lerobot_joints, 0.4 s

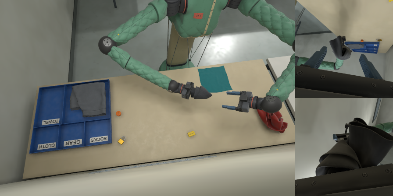R joints 89 61 -112 119 83 35 167, 743 -147 333, 52 81 28, -81 57 -14, 4. L joints 91 30 -89 82 -38 76 -78, 811 -28 363, -45 -66 -60, 83 -56 0, 85. Torso joints 722. Base. Camera 1086 -523 1237, -37 3 -93, 13 99 -2
{"right_j1.pos": 89.2, "right_j2.pos": 61.5, "right_j3.pos": -111.6, "right_j4.pos": 119.5, "right_j5.pos": 82.6, "right_j6.pos": 35.4, "right_j7.pos": 166.6, "right_grip.pos": 4, "left_j1.pos": 91.5, "left_j2.pos": 30.3, "left_j3.pos": -89.4, "left_j4.pos": 82.4, "left_j5.pos": -37.9, "left_j6.pos": 76.4, "left_j7.pos": -77.9, "left_grip.pos": 78, "t1.pos": 721.6, "forward.pos": 0.0, "left.pos": 0.0, "turn_left.pos": 0.0}

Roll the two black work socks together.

{"right_j1.pos": 91.7, "right_j2.pos": 62.5, "right_j3.pos": -112.0, "right_j4.pos": 120.5, "right_j5.pos": 83.5, "right_j6.pos": 28.3, "right_j7.pos": 167.5, "right_grip.pos": 0, "left_j1.pos": 94.3, "left_j2.pos": 29.0, "left_j3.pos": -90.9, "left_j4.pos": 83.7, "left_j5.pos": -41.4, "left_j6.pos": 74.7, "left_j7.pos": -73.9, "left_grip.pos": 78, "t1.pos": 721.0, "forward.pos": 0.0, "left.pos": 0.0, "turn_left.pos": 0.0}
